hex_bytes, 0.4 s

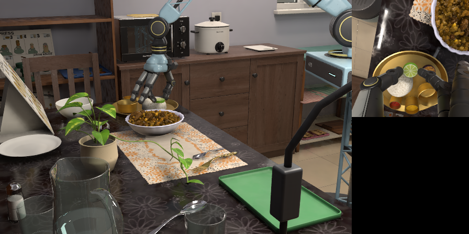R -73 420 1635, -1 100 -1, -76 -2 -65, 35, tips 0 -30 176, 30 116 164, 0 29 178, -30 111 167. Base. Camera 500, 0 30 95, 100 1 0

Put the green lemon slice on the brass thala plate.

7FE8098C57E5806802DD9800800800800800800800800800800800800800800800
